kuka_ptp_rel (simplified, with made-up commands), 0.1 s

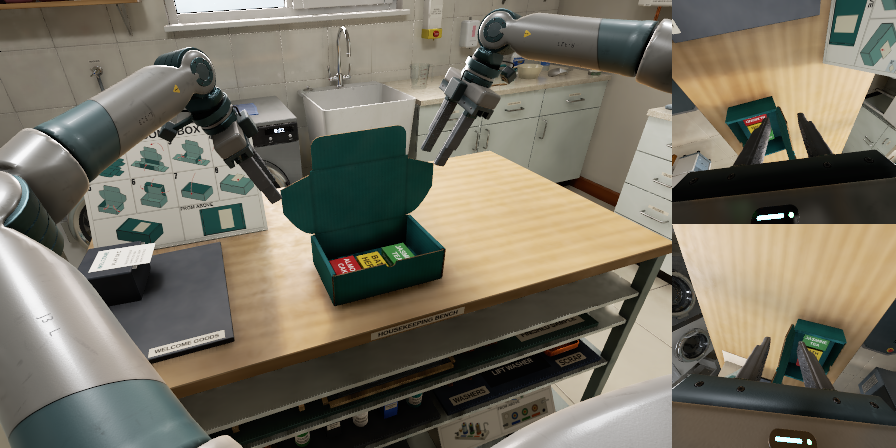R joints 122 30 -115 66 -50 74 -65, 760 -187 223, 19 35 -92, -97 -5 -22, 50. L joints 111 37 -93 76 -65 78 -49, 736 179 211, 21 -41 -89, 98 6 20, 50. Torso joints 570. Base. Camera 17 220 539, 84 -20 -51, -26 -97 -5

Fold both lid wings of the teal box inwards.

R: PTP_REL {A1 -0.90, A2 -0.93, A3 -0.09, A4 -1.46, A5 0.63, A6 1.17, A7 -0.25}
L: PTP_REL {A1 -0.60, A2 -0.73, A3 -0.14, A4 -1.03, A5 0.66, A6 0.60, A7 -0.07}
